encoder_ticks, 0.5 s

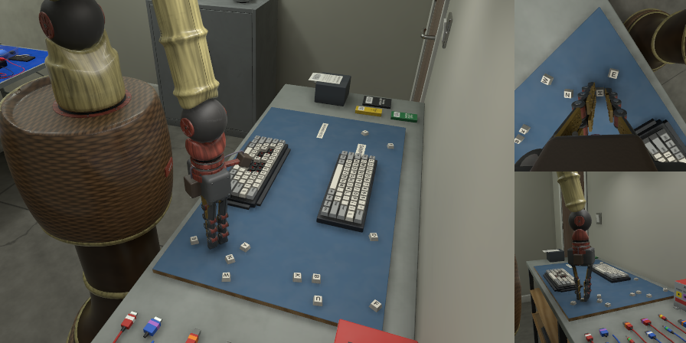R joints 35 14 47 105 1 13 103, 368 -234 38, 0 0 -100, -65 76 0, 19. Torso joints 328. Base. Camera 531 -876 657, -9 82 -57, 99 11 0
2447,2205,2584,3247,2063,2201,3225,19,328,0,0,2048

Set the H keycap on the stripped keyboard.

2442,2190,2578,3256,2059,2215,3142,9,328,0,0,2048
